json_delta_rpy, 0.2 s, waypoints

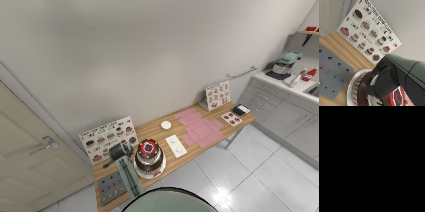R 402 294 1011, -6 -31 -95, 79 57 -23, 15, tips 20 32 149, 21 80 151, 8 52 89, -13 48 80. Base. Head 13 42. Camera 111 19 1816, 72 17 -67, 22 -97 0

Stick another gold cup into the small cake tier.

{"arm": {"position": {"x": -73.6, "y": 21.6, "z": -65.6}, "rotation": {"roll": -2.0, "pitch": -5.4, "yaw": -20.8}, "thumb": {"thumb_x": 0.1, "thumb_y": -0.1, "thumb_z": 0.0}, "index": {"index_x": -0.1, "index_y": -0.2, "index_z": -0.1}, "middle": {"middle_x": -0.3, "middle_y": -0.8, "middle_z": -0.6}, "ring": {"ring_x": 0.0, "ring_y": 0.1, "ring_z": -0.2}}, "base": {"forward": -0.1, "left": 0.0, "turn_left": 0.0}, "head": {"pan": -0.1, "tilt": 0.0}}
